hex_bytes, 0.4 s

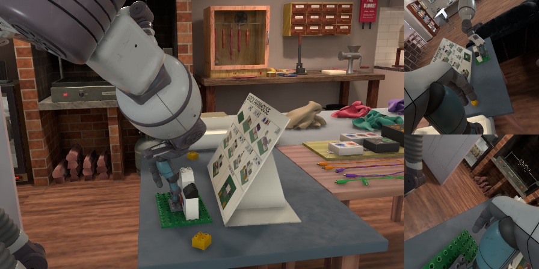R -104 401 923, 10 98 17, -55 -8 83, 47, tips 21 12 153, 22 104 154, 9 54 93. L -222 117 1469, 0 100 1, -43 0 90, 46, tips 22 -25 153, 33 -91 155, 9 -91 154. Base. Camera 1224, 0 26 97, 100 2 0

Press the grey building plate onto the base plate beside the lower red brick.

81A7EF8C88008008009B38008008008008008008008008008008008008008008009CD800800800800800800800800800800800800
